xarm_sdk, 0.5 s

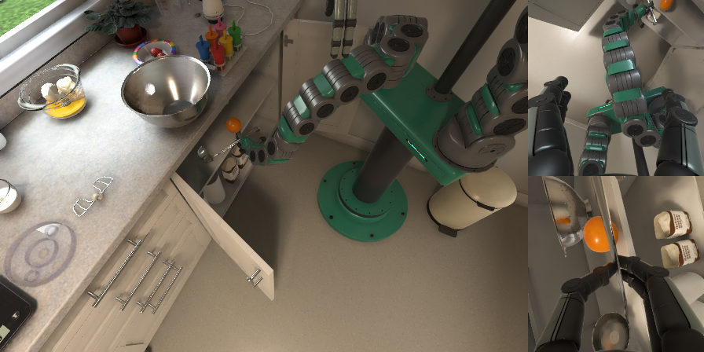R 613 -357 408, 12 -87 -49, -13 47 -87, 0, tips 0 -7 145, 12 4 145, -12 7 148. L 434 -49 1047, 0 0 -100, -40 -92 0, 126, tips 0 75 145, 12 -74 147, -12 -74 147. Camera 804 401 1395, -19 -46 -87, -90 43 -4
right.set_servo_cartesian([613.1, -356.7, 407.9, -119.1, -2.9, -170.2])
right.set_gripper_position(0)
right.move_thumb(0.0, -6.9, 145.0)
right.move_index(11.5, 4.3, 145.0)
right.move_middle(-11.5, 7.5, 147.7)
left.set_servo_cartesian([433.6, -48.8, 1047.5, 179.9, 0.0, -23.7])
left.set_gripper_position(850)
left.move_thumb(0.0, 75.1, 145.4)
left.move_index(11.5, -74.1, 146.5)
left.move_middle(-11.5, -74.1, 146.5)

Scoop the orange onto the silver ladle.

right.set_servo_cartesian([621.4, -359.3, 389.8, -138.4, -2.4, -168.2])
right.move_thumb(0.0, 13.8, 133.5)
right.move_index(11.5, -6.7, 139.9)
right.move_middle(-11.5, -16.5, 134.7)
